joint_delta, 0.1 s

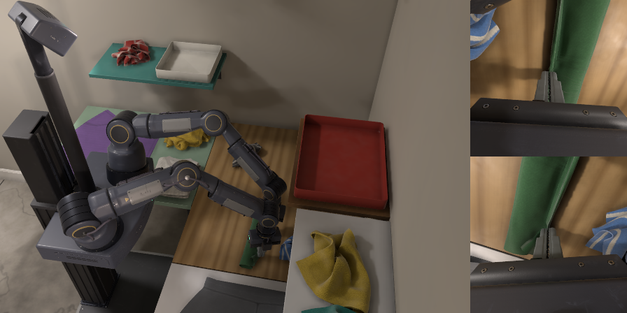R joints -32 96 -56 45 -137 -66 71, 599 -25 772, -9 -4 -99, 93 37 -10, 2. L joints 3 82 20 51 -46 63 -64, 606 101 772, -9 1 -100, -99 6 10, 2. Torso joints 569. Base. Camera 681 -927 2154, -13 70 -70, 99 16 -2

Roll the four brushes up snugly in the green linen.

R495496501520512524512501 L502495496515493477508501 B500500500
